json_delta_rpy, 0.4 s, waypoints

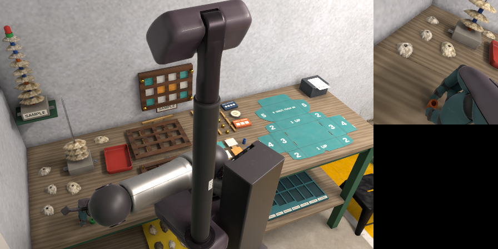R 414 328 27, 11 29 -95, 94 -34 0, 3, tips 15 32 124, 16 57 125, 6 44 65, -9 41 57, -21 40 52. Base. Camera -425 540 1152, 57 -52 -64, -67 -74 1

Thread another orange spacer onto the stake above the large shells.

{"arm": {"position": {"x": 18.5, "y": -11.9, "z": 78.0}, "grip": 0.00, "thumb": {"thumb_x": 1.0, "thumb_y": 13.8, "thumb_z": -4.5}, "index": {"index_x": 1.8, "index_y": -12.3, "index_z": -4.7}, "middle": {"middle_x": 0.0, "middle_y": 1.1, "middle_z": -2.6}, "ring": {"ring_x": -1.0, "ring_y": 0.9, "ring_z": -0.8}, "little": {"little_x": -0.1, "little_y": 1.2, "little_z": -1.2}}}
